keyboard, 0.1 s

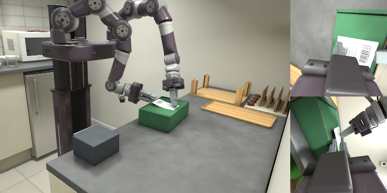R 59 342 1008, 94 20 -28, 17 -98 -11, 14. L 154 346 955, 6 85 -53, -81 35 47, 0. Base. Camera 443, 2 31 95, 100 -5 0

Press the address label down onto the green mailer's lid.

-
